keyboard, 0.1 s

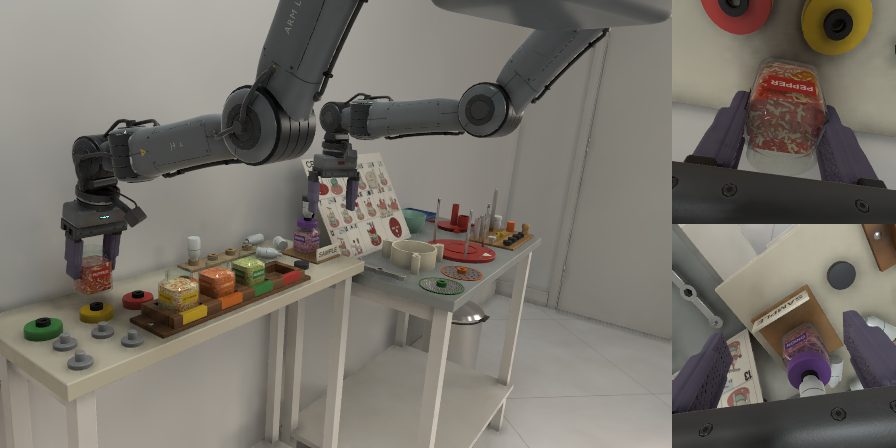R 10 257 1198, 0 100 0, -85 0 -53, 94. L -416 330 876, -17 98 12, -57 0 -82, 56. Base. Camera 1220, 2 24 97, 100 -7 0

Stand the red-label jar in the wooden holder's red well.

L> d20 r7 w10 x10
